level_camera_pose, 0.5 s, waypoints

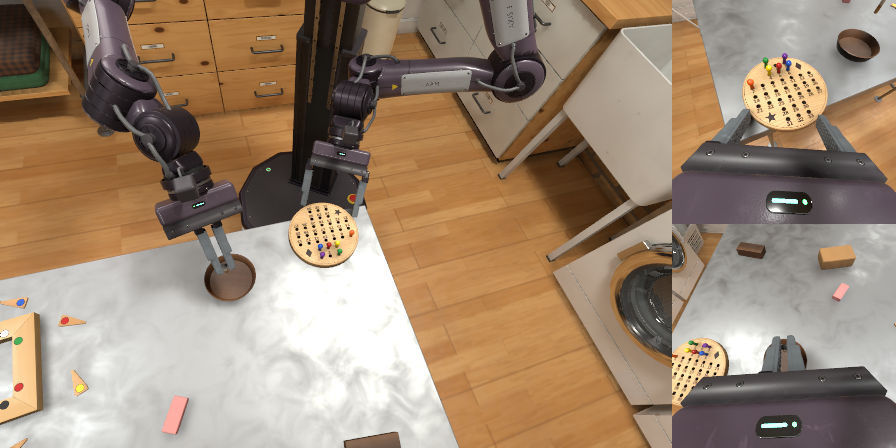R -106 553 214, 35 71 -62, -87 0 -49, 9. L 71 632 382, -13 67 -73, -98 0 17, 95. Camera 1515, 12 88 47, 99 -13 0
R473638303535571438413500451009 L518658345487567427402500517095

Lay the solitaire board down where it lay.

R474638303535571439413500450007 L523658330487567427402500517095
